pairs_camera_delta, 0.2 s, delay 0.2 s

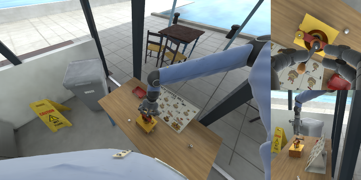R 102 183 768, -1 64 77, -93 -29 23, 26, tips 0 -25 159, 15 24 161, -15 23 160. Camera 954, 0 -64 -77

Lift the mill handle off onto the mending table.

position x=+1 y=+2 z=+2 rotation rx=-0.1 ry=-0.1 rz=-0.2 grip=+1 thumb thumb_x=+0 thumb_y=+0 thumb_z=+0 index index_x=+0 index_y=+0 index_z=+0 middle middle_x=+0 middle_y=+0 middle_z=+0
